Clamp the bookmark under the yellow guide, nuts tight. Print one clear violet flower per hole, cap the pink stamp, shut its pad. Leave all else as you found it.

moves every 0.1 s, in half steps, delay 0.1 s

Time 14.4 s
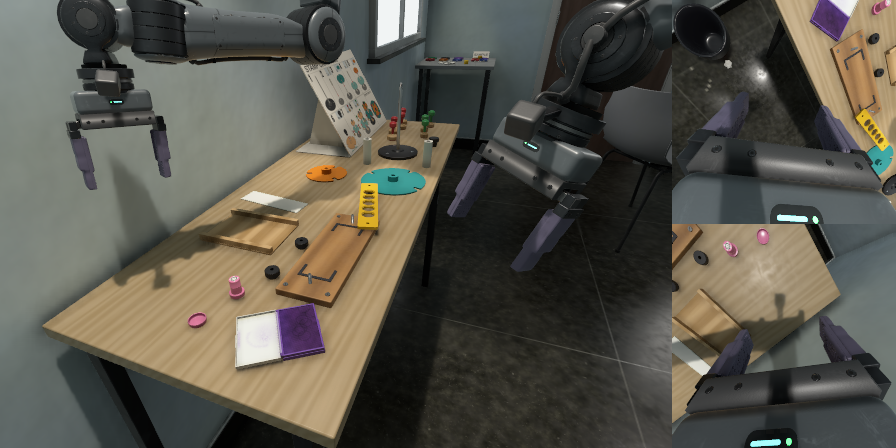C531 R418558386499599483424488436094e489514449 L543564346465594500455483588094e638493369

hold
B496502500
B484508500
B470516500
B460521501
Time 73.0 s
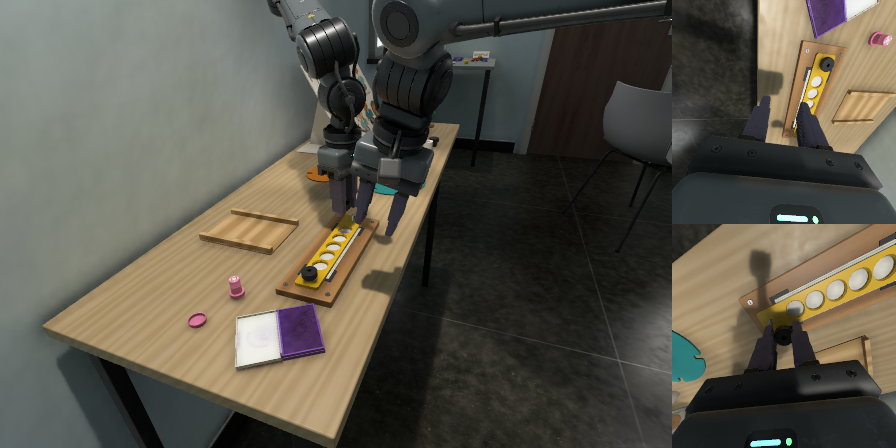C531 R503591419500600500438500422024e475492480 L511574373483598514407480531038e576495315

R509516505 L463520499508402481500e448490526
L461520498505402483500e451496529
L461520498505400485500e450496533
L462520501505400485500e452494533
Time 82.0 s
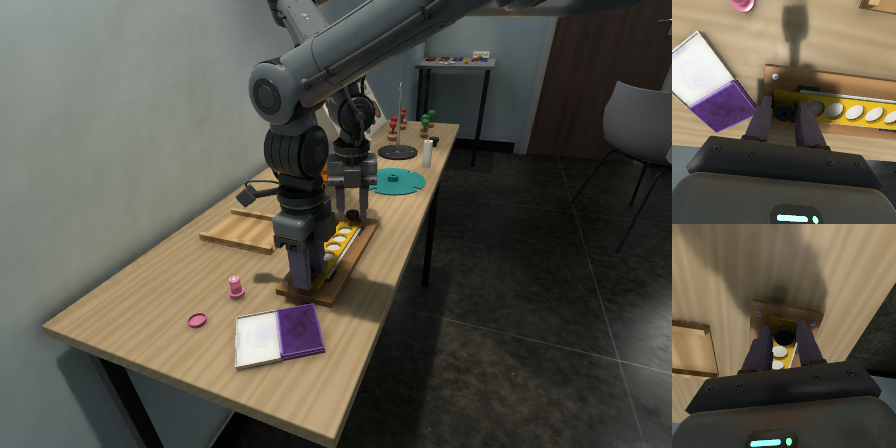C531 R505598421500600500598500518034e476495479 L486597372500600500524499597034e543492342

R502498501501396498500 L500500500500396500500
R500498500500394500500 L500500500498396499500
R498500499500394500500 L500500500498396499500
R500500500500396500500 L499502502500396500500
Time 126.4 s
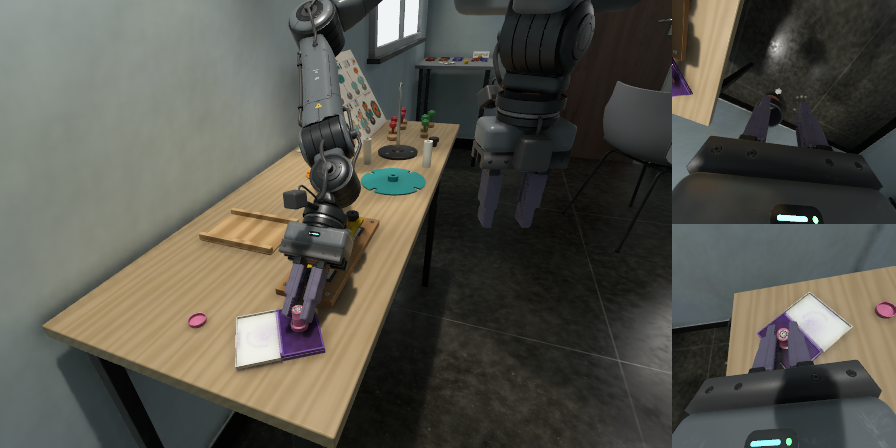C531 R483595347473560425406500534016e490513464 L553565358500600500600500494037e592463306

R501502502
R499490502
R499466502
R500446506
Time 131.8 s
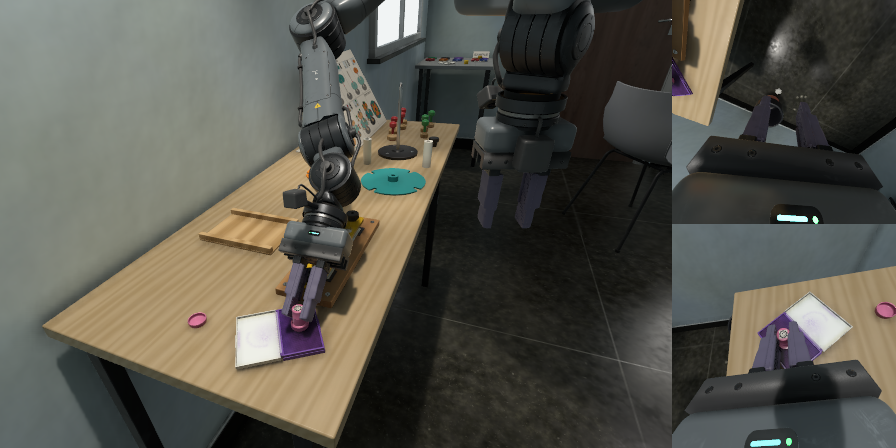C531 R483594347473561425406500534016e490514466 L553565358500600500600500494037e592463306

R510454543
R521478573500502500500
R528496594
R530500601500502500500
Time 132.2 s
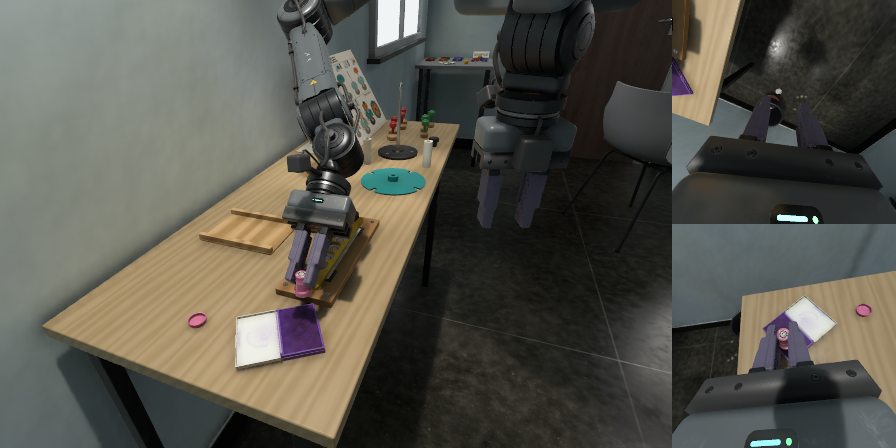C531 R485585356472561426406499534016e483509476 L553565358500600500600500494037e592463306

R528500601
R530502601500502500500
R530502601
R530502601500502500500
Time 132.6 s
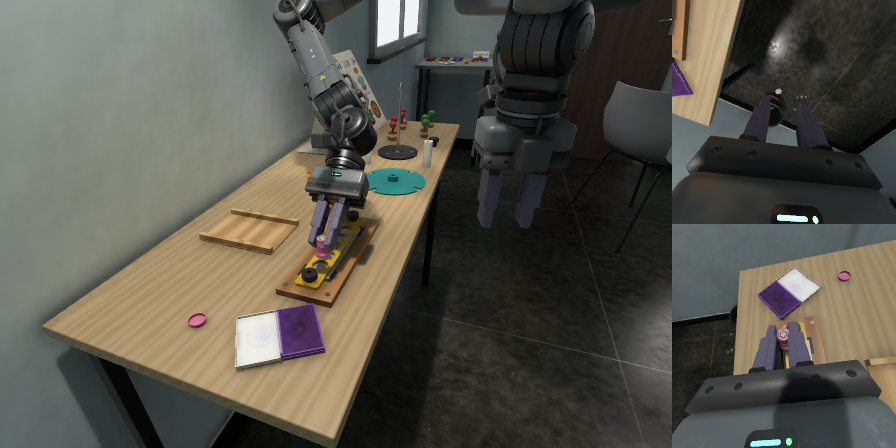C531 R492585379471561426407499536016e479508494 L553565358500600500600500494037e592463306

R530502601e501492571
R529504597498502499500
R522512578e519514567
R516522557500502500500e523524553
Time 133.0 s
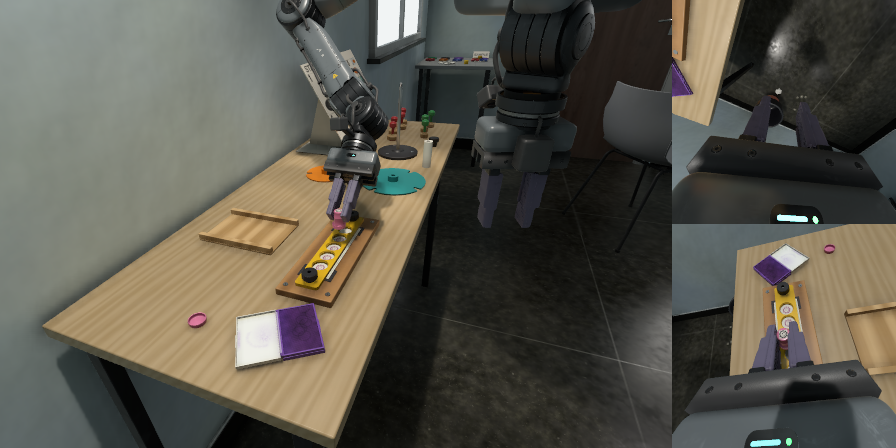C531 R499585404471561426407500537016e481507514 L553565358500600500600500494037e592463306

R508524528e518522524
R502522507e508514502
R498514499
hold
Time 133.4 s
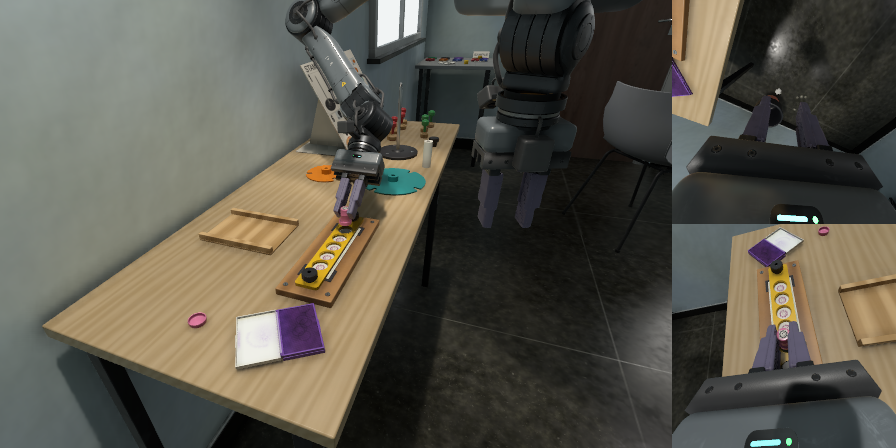C531 R501590409470561426407500538016e483511517 L553565358500600500600500494037e592463306

hold
hold
R501500498
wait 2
R500506500
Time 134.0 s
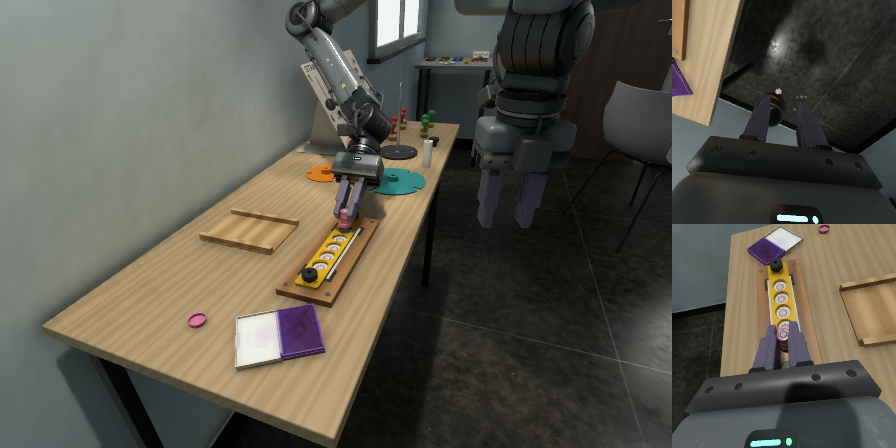C531 R501590409470561426407500538016e483511517 L553565358500600500600500494037e592463306

R500512500
R500514500
R500514500
R501514502
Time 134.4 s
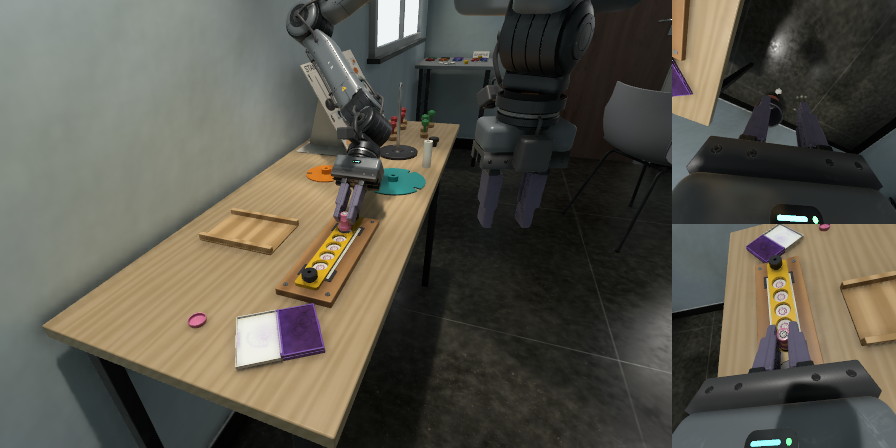C531 R501592409470561426407500538016e484512517 L553565358500600500600500494037e592463306

R503512503
R501508502502500501500
hold
hold
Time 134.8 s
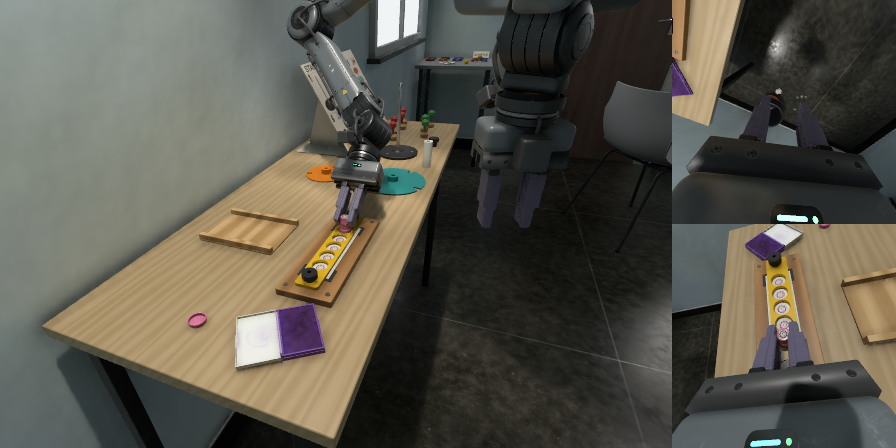C531 R501594409470560426407500538016e484513516 L553565358500600500600500494037e592463306

R501502502
R500492500
R499472498500500500500
R490456493
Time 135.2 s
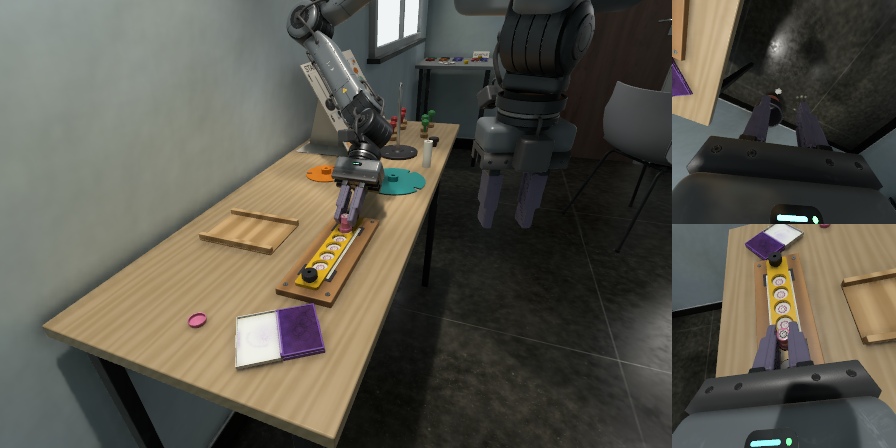C531 R501591409470561427407499538016e483511517 L553565358500600500600500494037e592463306

R468462475500502500500
R445474456500504500500
R428488440500504500500e483480461
R420498434500504500500e484484451
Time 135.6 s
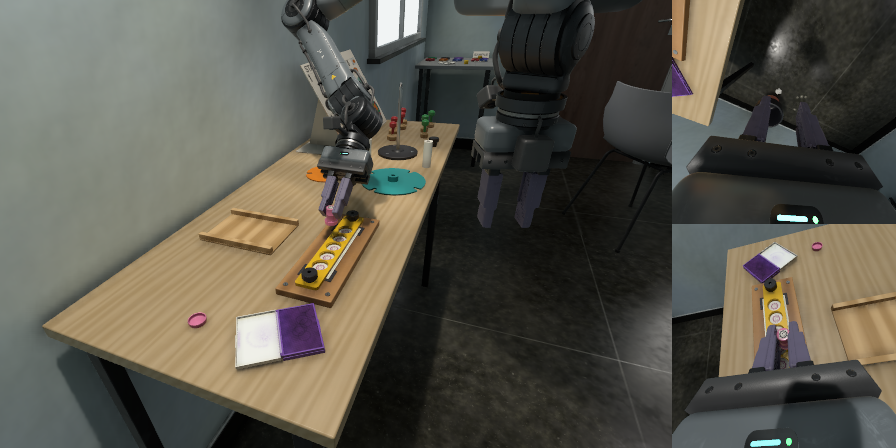C531 R490585400468561427408499540016e480507513 L553565358500600500600500494037e592463306

R416500432500506500500e487490448
R416502434500506500500
R416500434500504500500
R416500432501504498500
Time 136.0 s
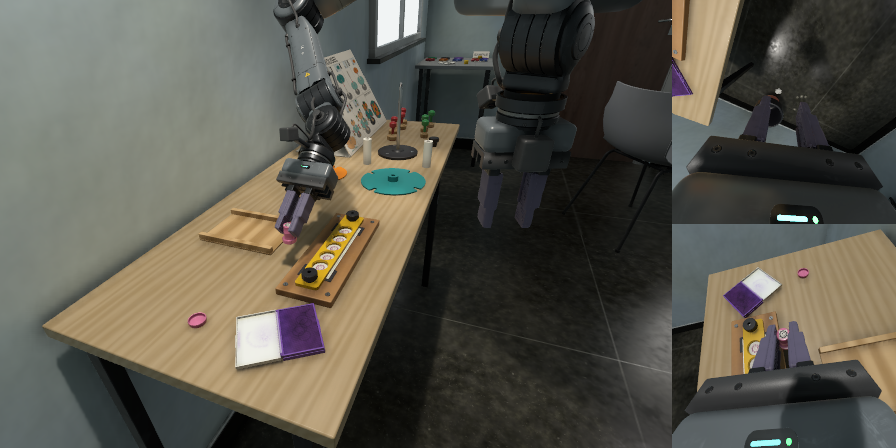C531 R471586385465560428410499543016e478505501 L553565358500600500600500494037e592463306

R418502433500506500500
R421504436500506500500
R436514443500504500500
R450522453
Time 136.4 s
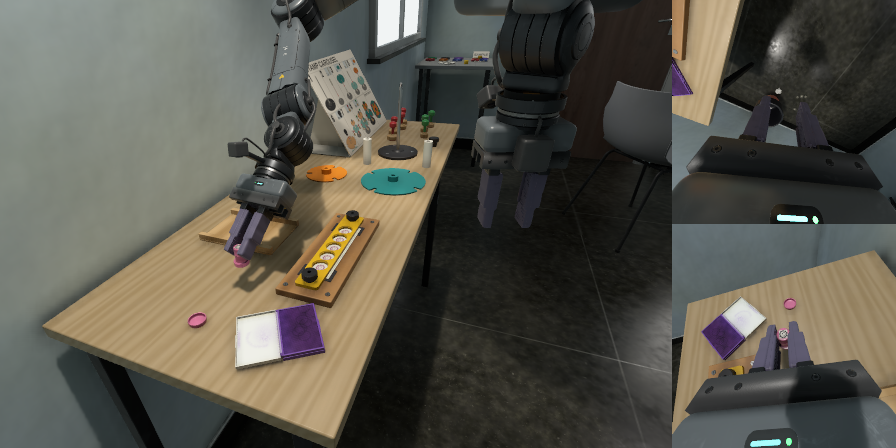C531 R454587371463561430412500547016e480507487 L553565358500600500600500494037e592463306

R473524471
R490518484
R497510495
hold
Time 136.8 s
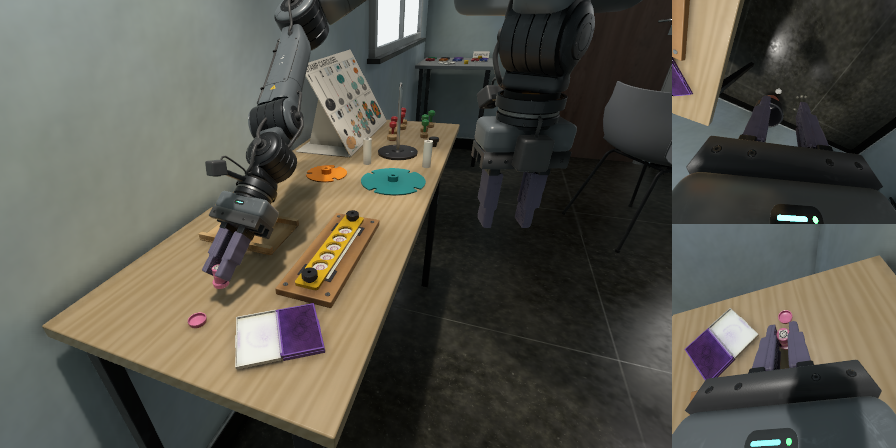C531 R450591366463561430412500547016e482509481 L553565358500600500600500494037e592463306

R500502500
hold
R500500500
hold
hold
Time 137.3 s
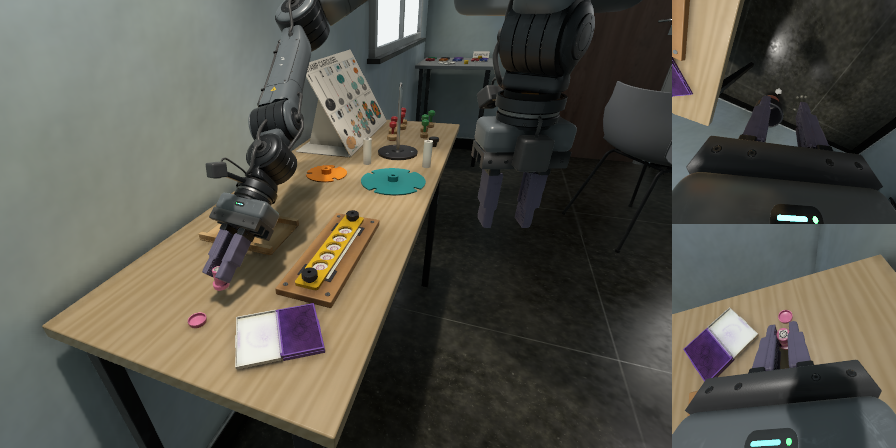C531 R450591366463561430412500547016e482509481 L553565358500600500600500494037e592463306

R495500490
R489502480500502500500
R483504466
R477506458
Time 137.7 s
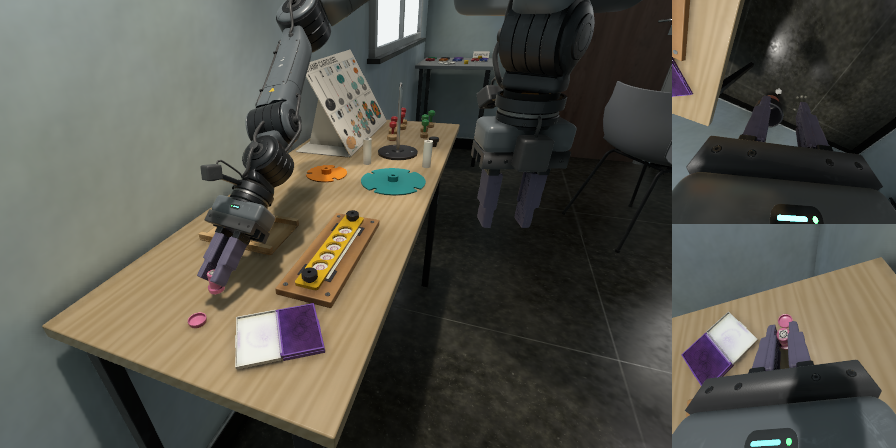C531 R448592362462561430412500547016e484510476 L553565358500600500600500494037e592463306

R477506458
R481508465
R488512478
R495514490
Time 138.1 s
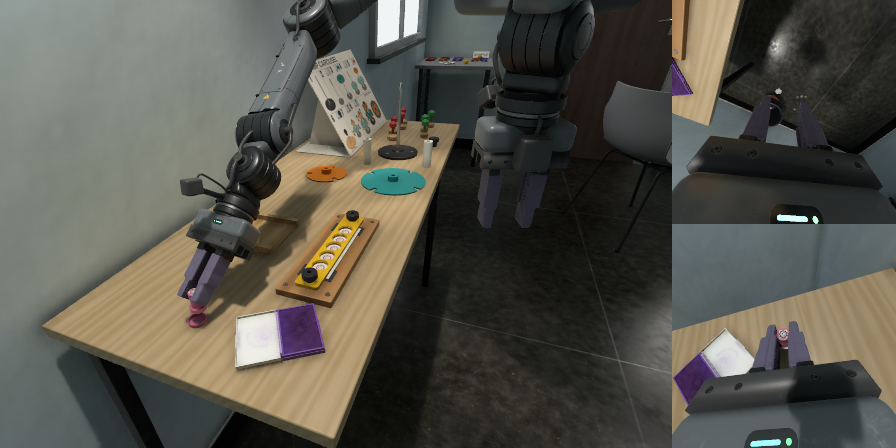C531 R444594354462561430412500547016e489511465 L553565358500600500600500494037e592463306

R499512498
R500508500
hold
hold
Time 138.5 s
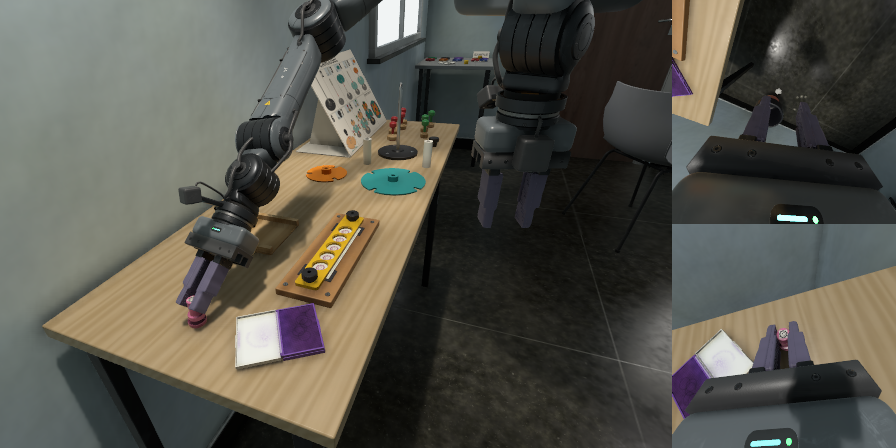C531 R443596354462561430412500547016e491512464 L553565358500600500600500494037e592463306

hold
R498504499
R498508499
R502510501
R503512503
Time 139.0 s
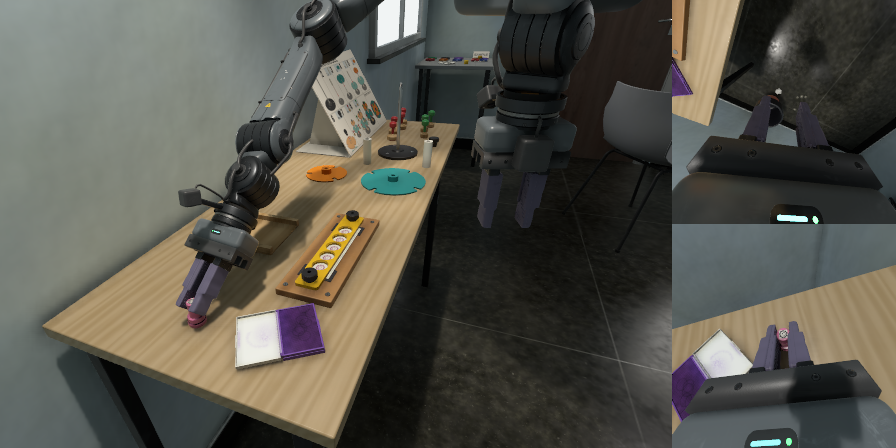C531 R443597354462561430412500547016e492513463 L553565358500600500600500494037e592463306

R503512505
R504516507502500499500
R505522510
R507526511
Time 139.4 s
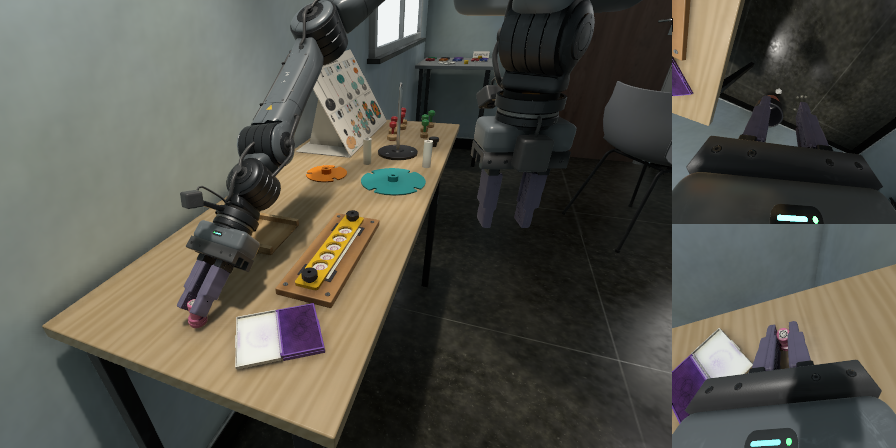C531 R443597354462560429412500547016e492514463 L553565358500600500600500494037e592463306

R507524511
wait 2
R506518508
R505510506
R501498502
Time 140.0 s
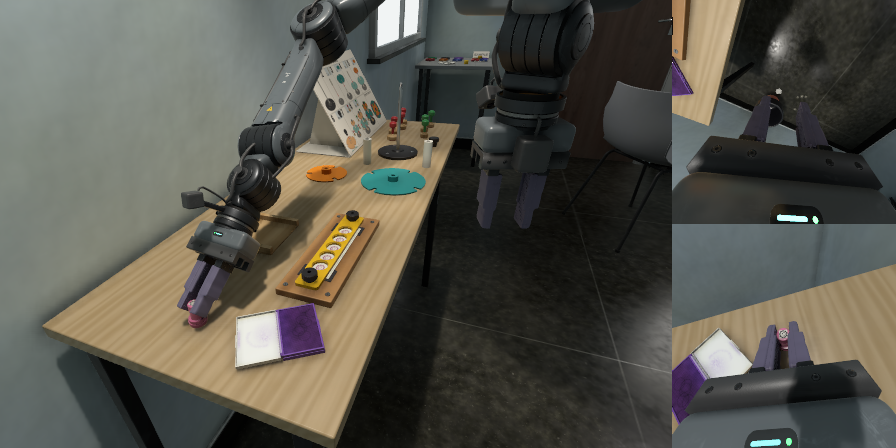C531 R443597354462560430412500547016e492514463 L553565358500600500600500494037e592463306

R501482502
R505466506500500500500
R513460519
R533476542
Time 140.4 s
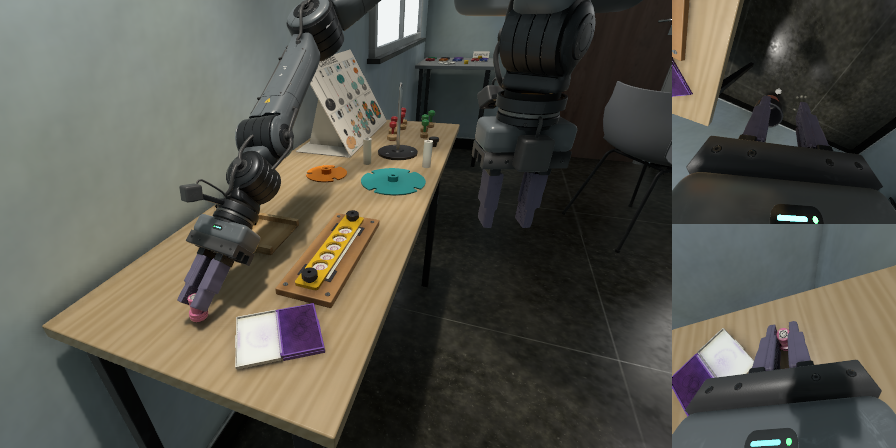C531 R444593355462561430412500548016e487510469 L553565358500600500600500494037e592463306

R549494559
R548512556
R533522542e493504538
R517526520e503508511
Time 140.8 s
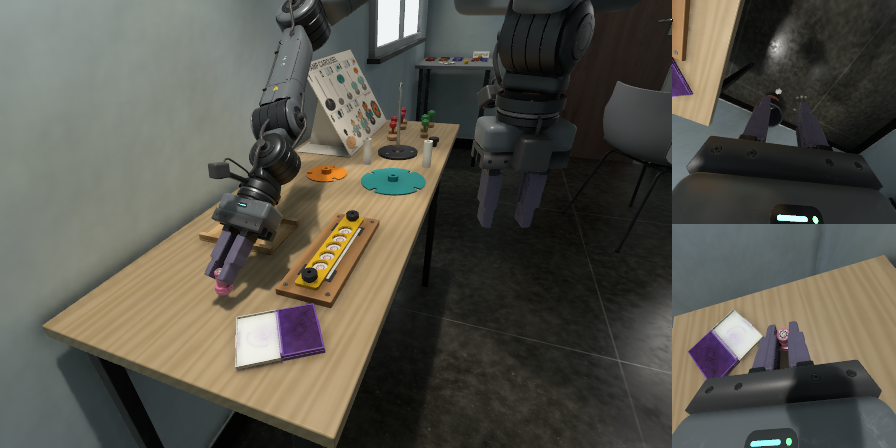C531 R453591366462561431412499548016e482510480 L553565359500600500600500494037e592463306

R505526506e507512496
R500520500
R500512500500500500520
hold
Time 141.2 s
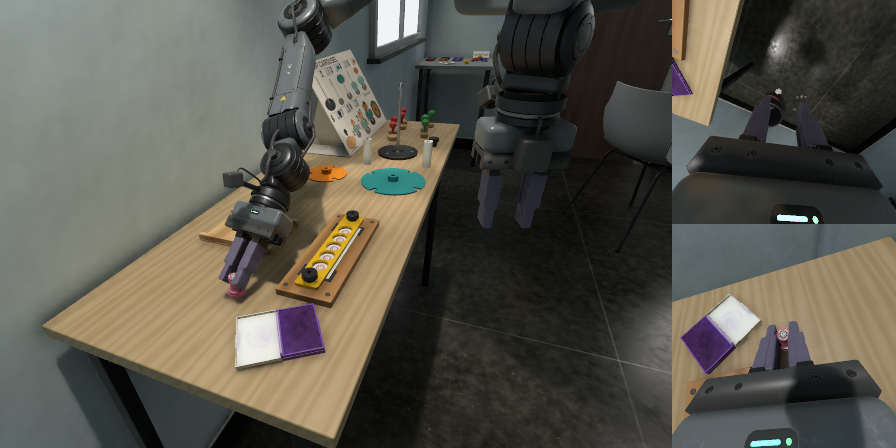C531 R455597368462561430412500547016e484512481 L553565358500600500600500494037e592463306

hold
hold
hold
hold
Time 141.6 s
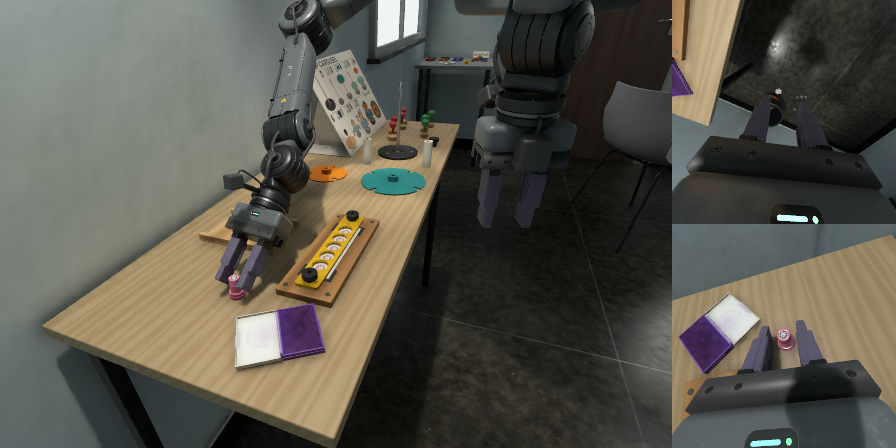C531 R455597368462561430412500547036e484512481 L553565358500600500600500494037e592463306

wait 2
R501488502
R504474507
R505458512
R506452514
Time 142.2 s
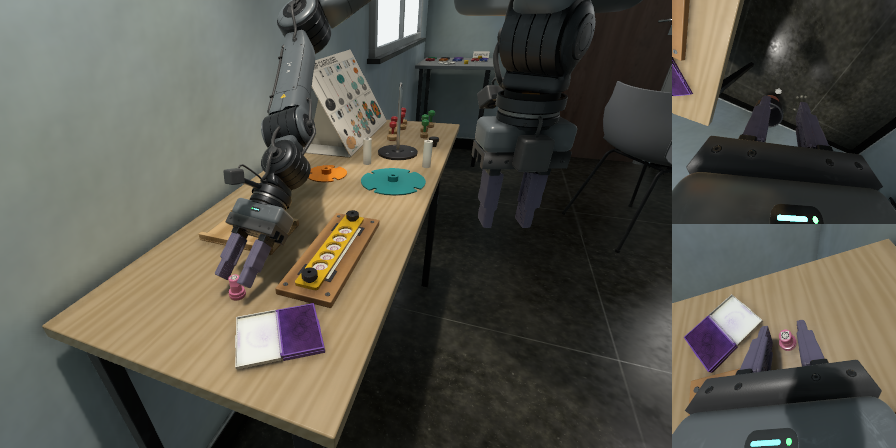C531 R456594369462561430412500547036e482510483 L553565358500600500600500494037e592463306

R505460510
R505476506
R502490501
R500496500
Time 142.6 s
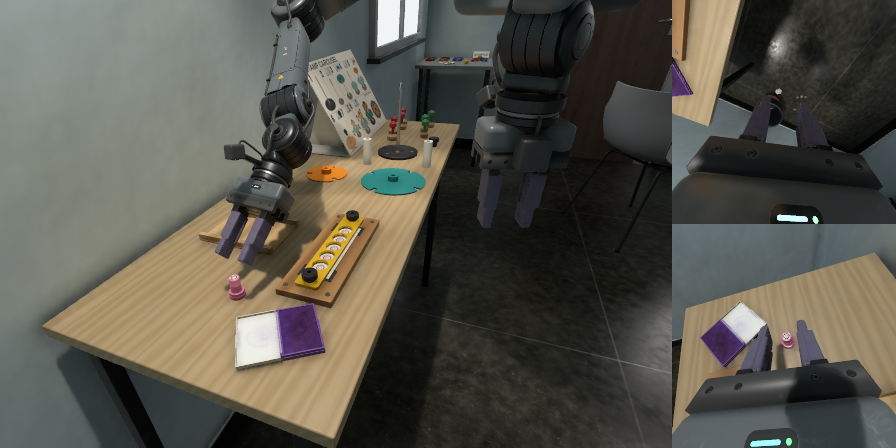C531 R457586371462561430412500547036e479506488 L553565358500600500600500494037e592463306

hold
hold
R500502500 B500500501
B498503510
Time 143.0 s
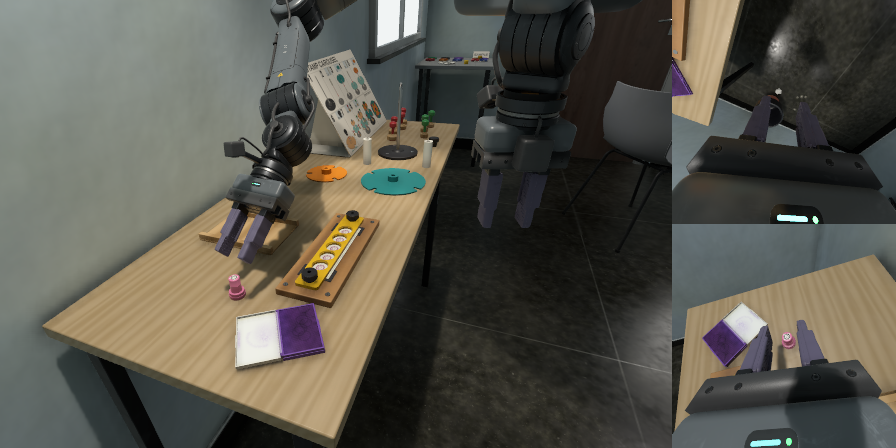C531 R457585371462561430412500547036e479506488 L553565358500600500600500494037e592463306

B495508525
B491512542
B488516555
B487518562
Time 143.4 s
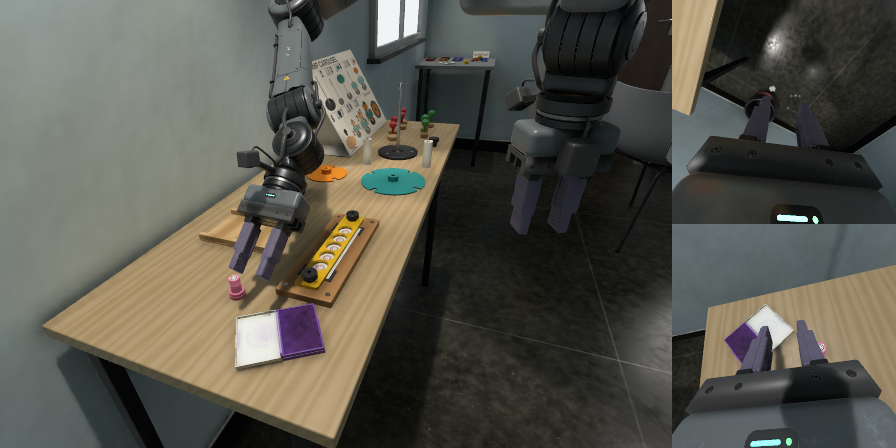C531 R472585353471561426407500537036e480506472 L569565352500600500600500506037e614463304

B487518563
B488516557
B490513546
B493509531
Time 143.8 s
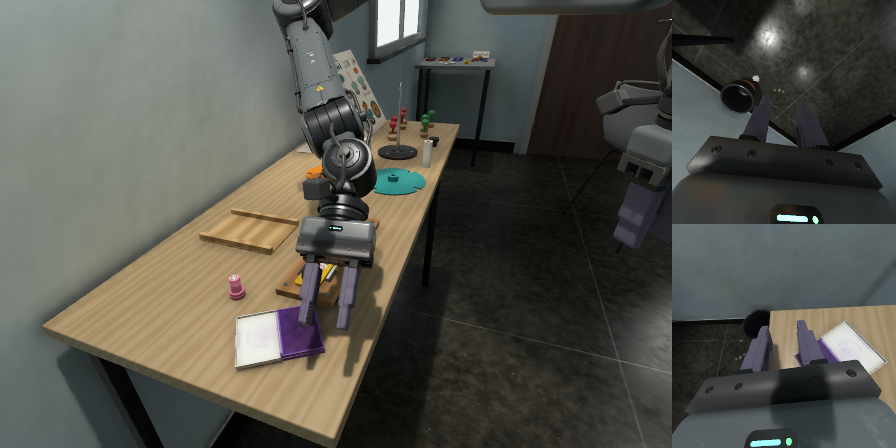C531 R496586332483561423402500521036e485506452 L593565346500600500598500522037e641463305

B497504514
hold
hold
hold
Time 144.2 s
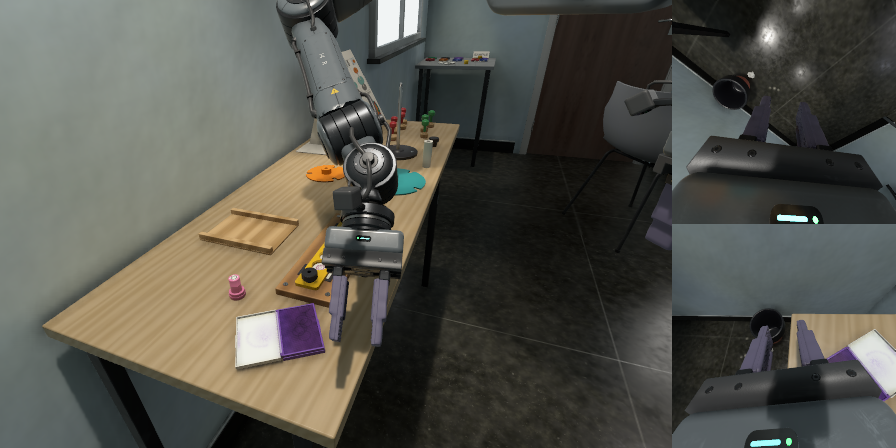C531 R502586328486561422402499518036e487506445 L598565345500600500597500525037e652463307

hold
R483502503503496500464 L479506502499490504540
R459502510507490500500 L451512504501480508540
R434504517512484501500 L422518506501468513540
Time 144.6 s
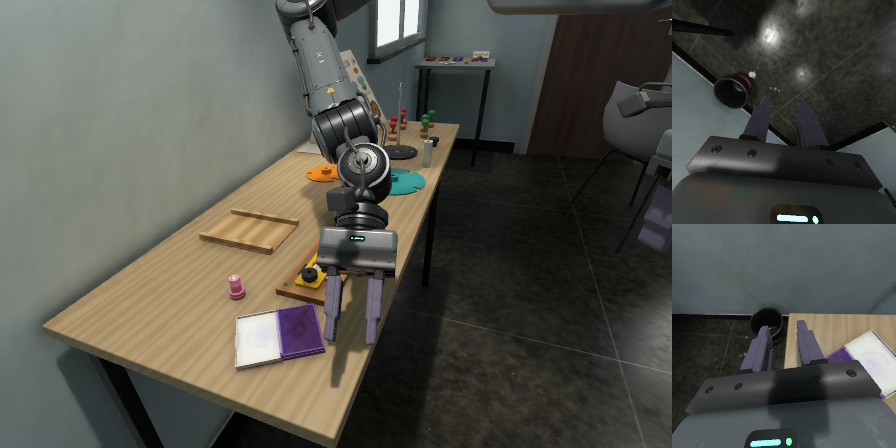C531 R498586329488563423401499514036e486504446 L593567345497600500594503533037e648464307

R419506521514480500500 L405522506500460517540
R412506524517480500500 L395526507502456518540
R409506524517478500500 L393526506502454518539
R411506523517478500500 L395524507503454520500e434524507
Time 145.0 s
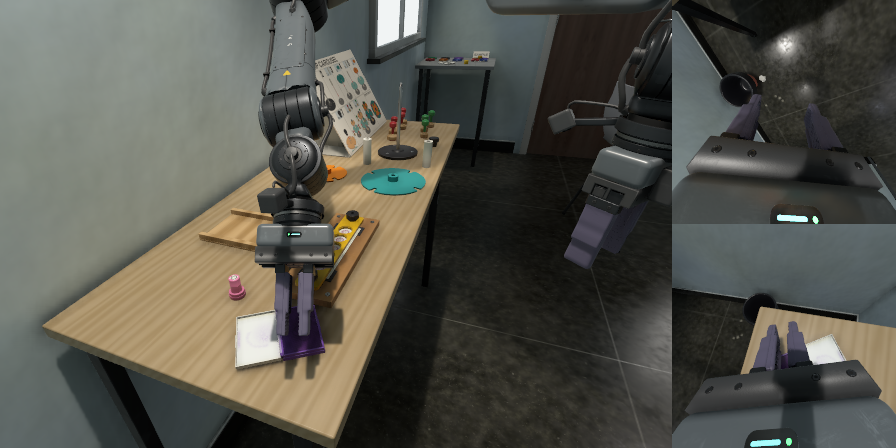C531 R479587333500572430400498498001e483498447 L571572347485599498578513561076e633470307

R411508523519478501500 L397524508503456520500
R415508523517478500500 L396524505505458521500
R422506521516480499500 L395524507508456523500
R442504516513486499500 L398524506509456521500
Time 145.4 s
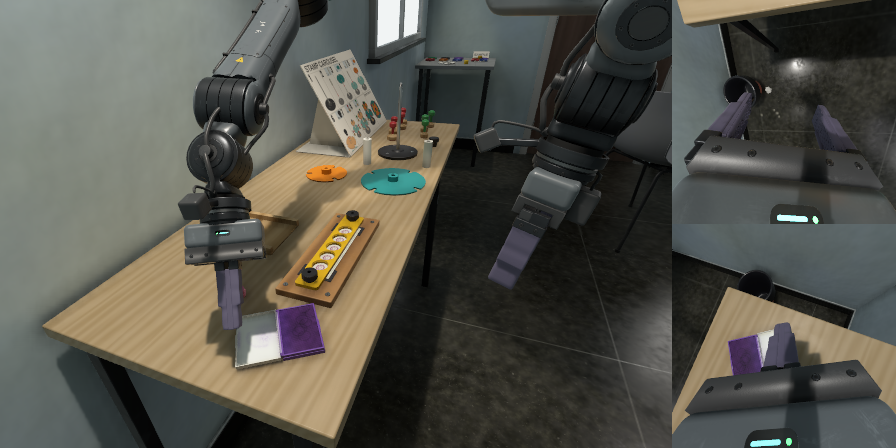C531 R462589338509579439401499484000e484495441 L550577348473596495554520582086e622475309

R467500509507492500500 L398524506509458521500
R485500504 L395524507511458522500
L395524507514458522500
L398524506515460523500
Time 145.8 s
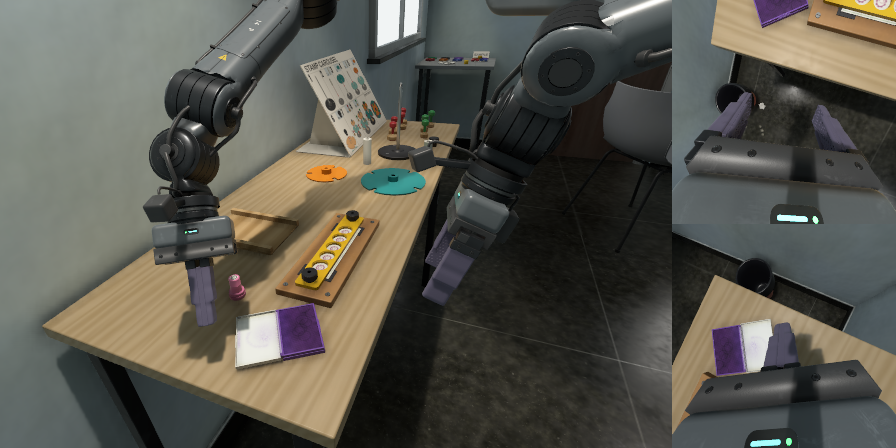C531 R456589340513582444402500478000e489495434 L524583350459591492517517597086e608488316

L398524506515462523500
L399522505517462522500
R499500502 L404520504517464522500
L430516502512474518500
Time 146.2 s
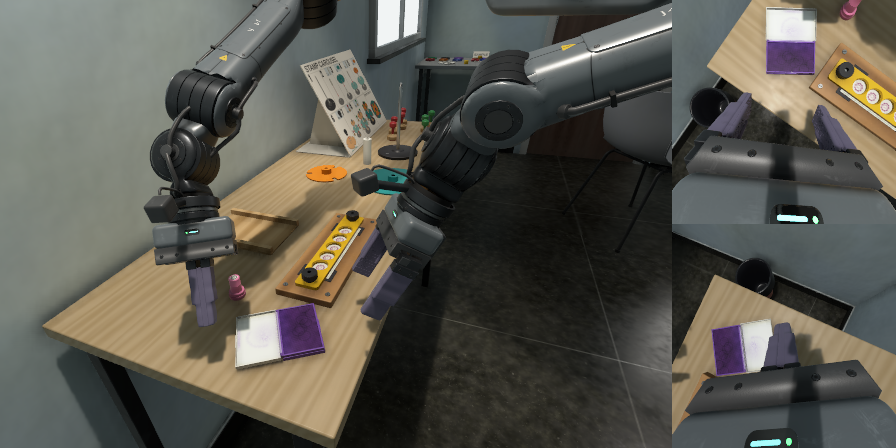C531 R456589340513582444402500478000e489495434 L502588351447584489486504599086e599498325

L460510501508484510500
L482504497502492504500
hold
L500500500
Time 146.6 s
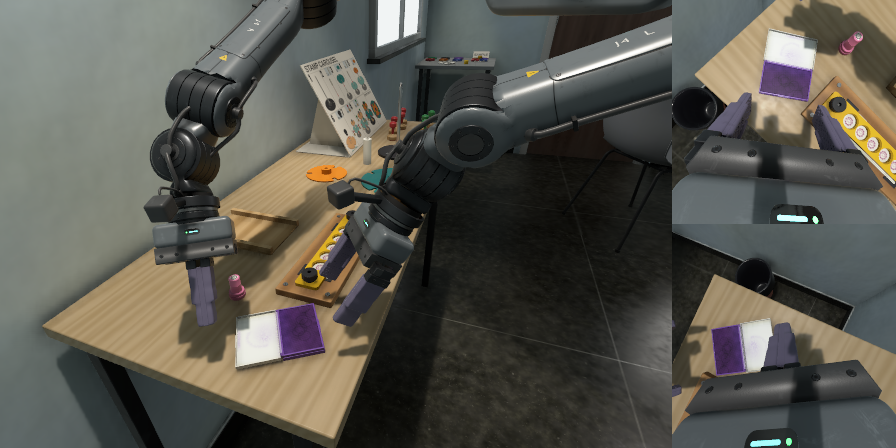C531 R456589340513582444402500478000e489495434 L496590352444582487478500598086e597501328

hold
hold
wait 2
R504518501 L485510497
R508538503 L470522494
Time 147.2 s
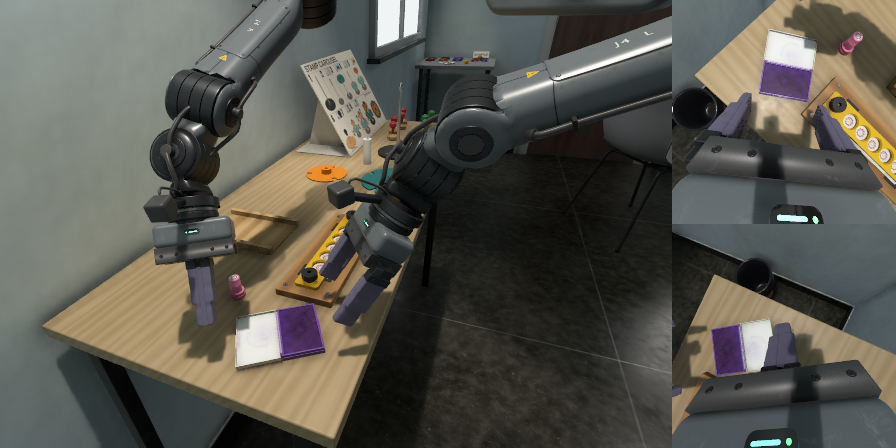C531 R456590340513582444402500478000e489496433 L495591351444582487478500598086e596502328

R511546505 L463532493
R510542502 L460534494
R506532502 L469528495
R504522501 L481522496
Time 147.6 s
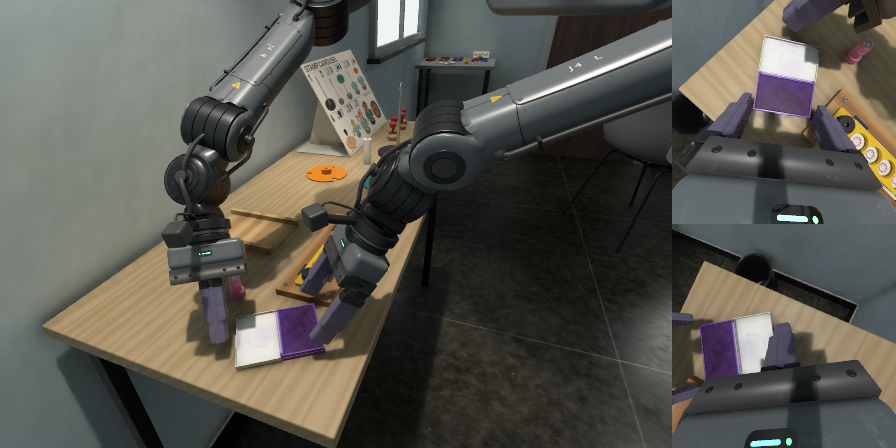C531 R458599341513582444402500478000e494502431 L487597350444582487478500598086e591504334

R503512500 L493520495
R504508501 L500516500
R506504502 L504516501
R509500504 L507518500
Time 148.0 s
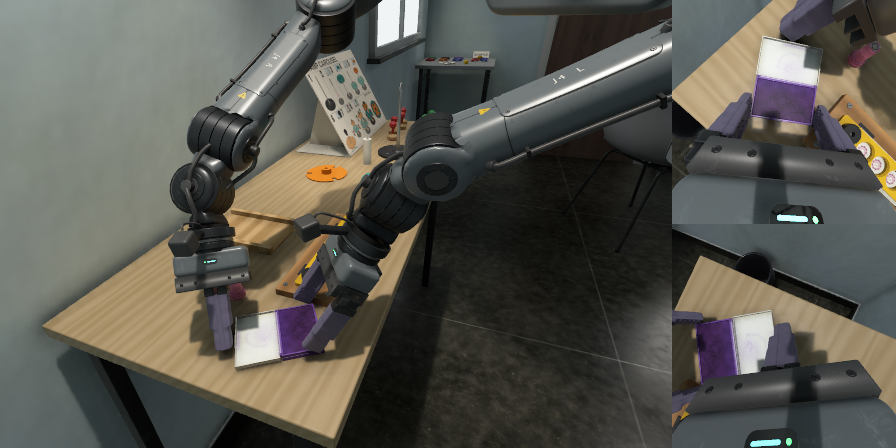C531 R459601340513582444402500478000e496504430 L486599350444582487478500598086e589506337

R509492504
R512486504
R514478505
R518468505
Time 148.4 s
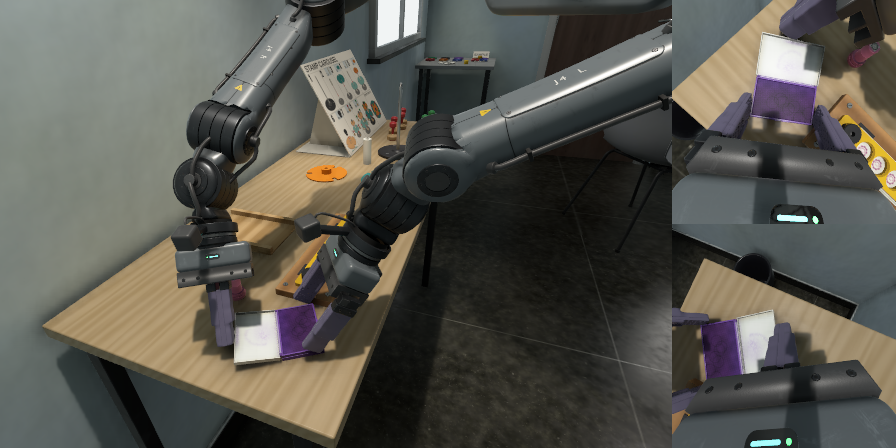C531 R460598341512582443402499479000e490500434 L486599350444582488479500598086e589506337

R523464506
R527466507
R530472509
R535474510
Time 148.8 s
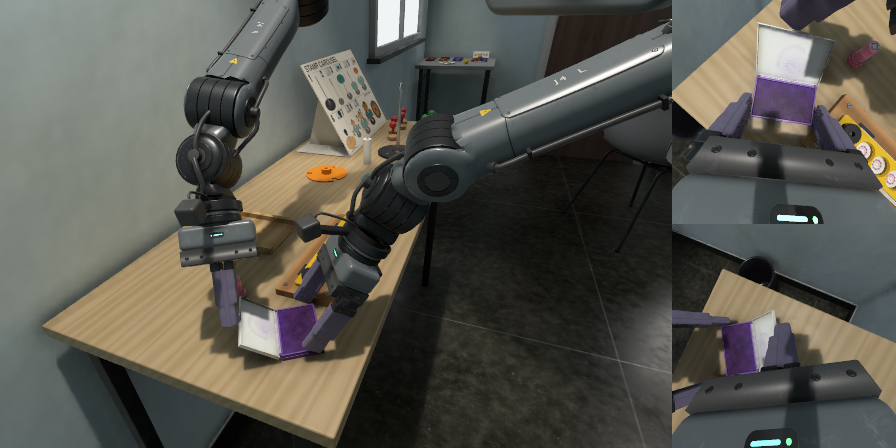C531 R463591341512582443402499479000e485495439 L486599350443582488479500598086e589506337

R537480509
R539482508
R539486508 L506516502
R537492509 L507514500
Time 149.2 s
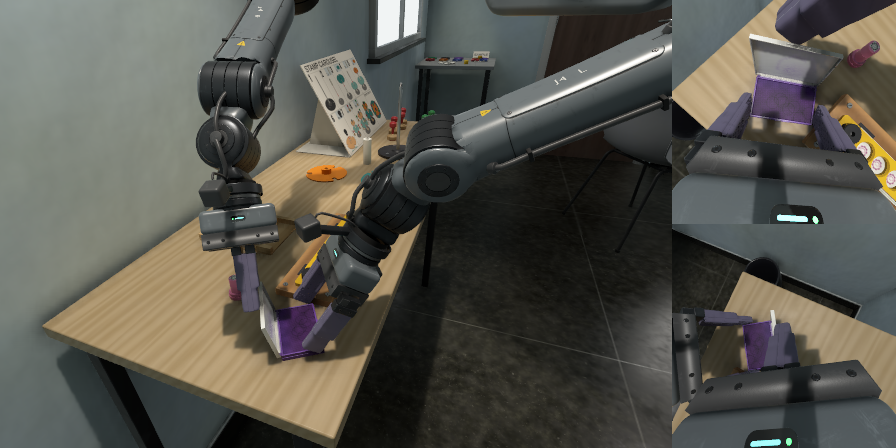C531 R471586343512582444402500478000e481490445 L486599350443581488479500598086e589506337

R539502510 L512504501
R539508510 L522490503501500498508
R539516508 L540476509
R534522507 L557468513e538476456
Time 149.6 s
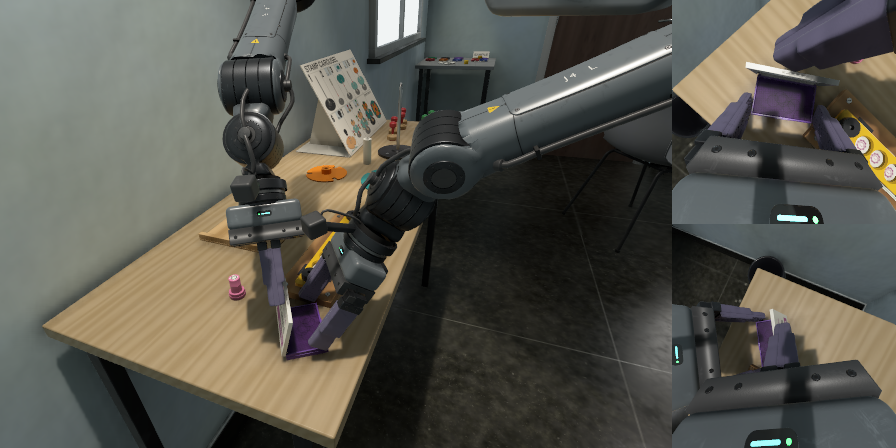C531 R480587345513582444402500478000e479490448 L490597351444582488479500598086e593505333

R529530508 L567466513
R523532506 L566466514
R518530505 L557470513
R513522502 L545476509
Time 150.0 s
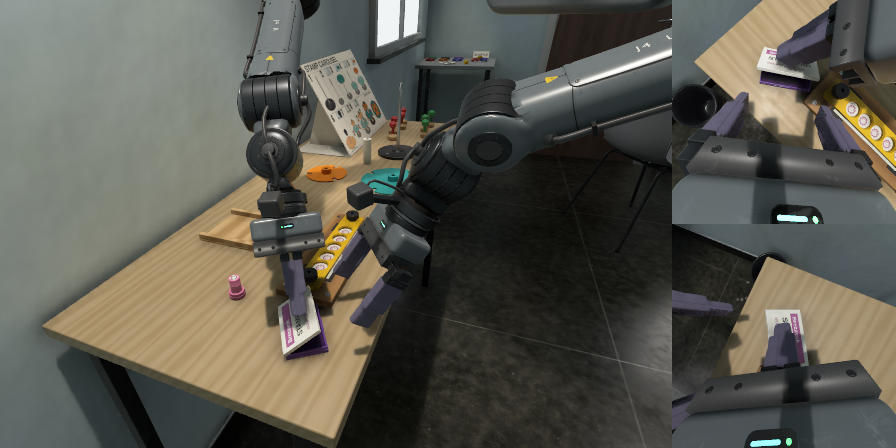C531 R485594347513582444402500478000e481494448 L505589354444582488479500598094e603500324

R507512500 L524486505
hold
R497500500
L499500502
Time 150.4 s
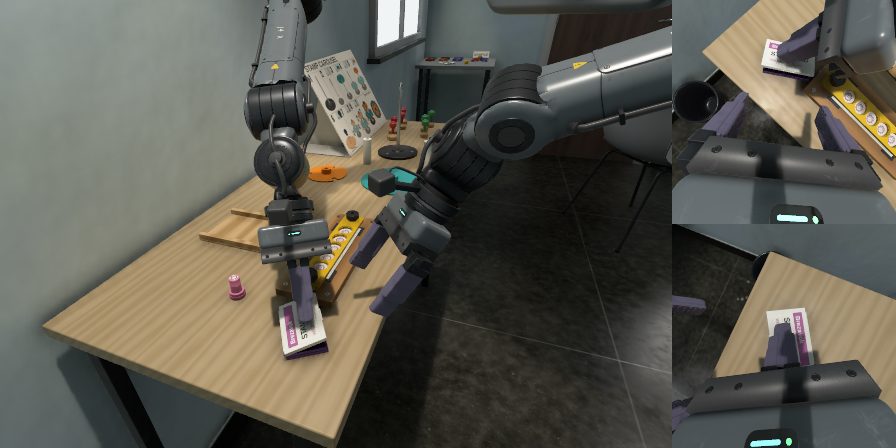C531 R486595347513582444402500478000e481495448 L508588354444582488478500598094e605500322

hold
hold
R502506501
R504512501
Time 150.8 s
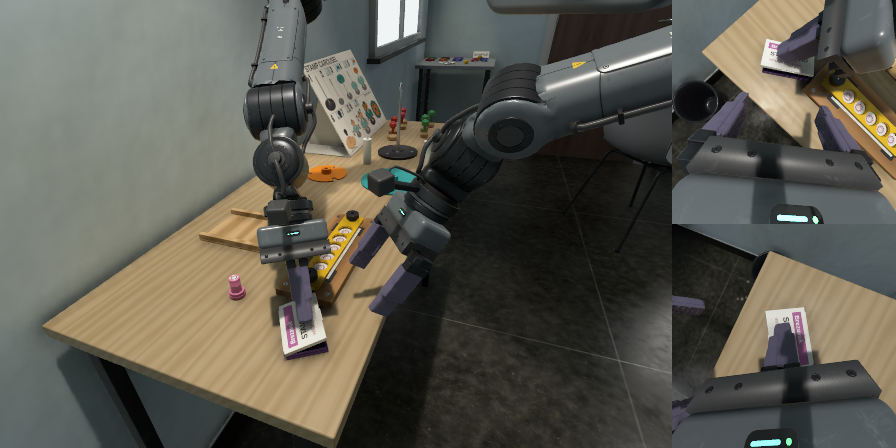C531 R486596347513582444402500478000e481495448 L508587354444582488478500598094e605500322

R506514502
R503514502
R502514504
R503514507503500500500
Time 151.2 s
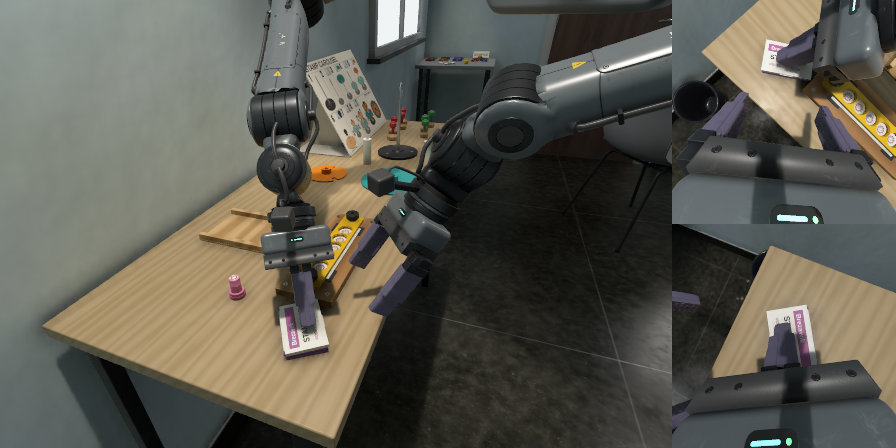C531 R487598347513582444402500478000e482497448 L508587354444582488479500598094e605500322

R504518508
R505520511
hold
hold
